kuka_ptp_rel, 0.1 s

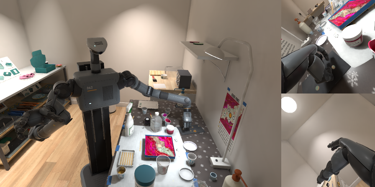R joints 8 37 -2 135 -25 -56 130, 561 -311 551, 95 32 7, 29 -92 26, 96, tips 17 -13 122, 29 106 123, 6 107 125, -18 107 121. L joints -22 48 35 75 86 -75 -75, 285 662 31, -2 2 -100, -87 49 2, 12, tips 17 -26 108, 26 -66 109, 6 -44 75, -13 -40 67. Torso joints 686. Base. Camera 1122 -243 881, -80 44 -42, 47 88 2

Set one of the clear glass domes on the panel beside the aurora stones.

R: PTP_REL {A1 0.06, A2 -0.01, A3 -0.07, A4 -0.06, A5 -0.04, A6 -0.02, A7 0.01}
L: PTP_REL {A1 0.34, A2 -0.03, A3 -0.24, A4 -0.53, A5 -0.08, A6 0.12, A7 -0.30}
L: GRIP(12.3)
